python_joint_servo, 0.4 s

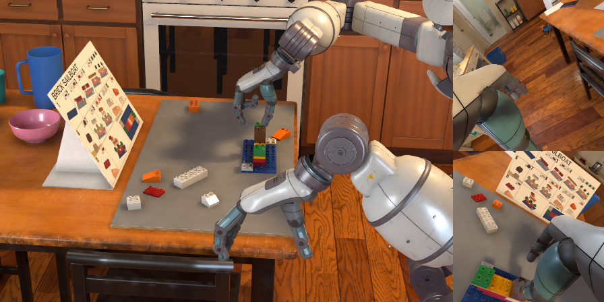R joints 124 57 -84 131 57 -87 80, 658 -170 134, -2 0 -100, 99 -10 -2, 25, tips 21 26 153, 22 89 155, 9 55 87. L joints 44 71 25 110 72 -90 11, 620 593 230, 0 0 -100, -100 0 0, 119, tips 21 13 152, 30 -130 154, 6 -130 154. Torso joints 283. Base. Camera 633 1672 969, 5 -89 -45, -100 -6 1
right.servo_j([2.169, 0.993, -1.468, 2.284, 0.990, -1.523, 1.389])
right.gripper.move(0.025)
right.move_thumb(0.021, 0.026, 0.153)
right.move_index(0.022, 0.089, 0.155)
right.move_middle(0.009, 0.055, 0.087)
left.servo_j([0.763, 1.236, 0.433, 1.924, 1.263, -1.579, 0.199])
left.gripper.move(0.119)
left.move_thumb(0.021, 0.013, 0.152)
left.move_index(0.030, -0.130, 0.154)
left.move_middle(0.006, -0.130, 0.154)
torso.move(0.283)
base.move(0.000, 0.000, 0.000)

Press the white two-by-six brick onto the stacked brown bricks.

right.servo_j([2.171, 0.737, -1.510, 2.065, 0.936, -1.686, 1.656])
right.gripper.move(0.024)
right.move_thumb(0.021, 0.027, 0.153)
right.move_middle(0.009, 0.055, 0.093)
left.servo_j([0.764, 1.236, 0.435, 1.924, 1.264, -1.580, 0.199])
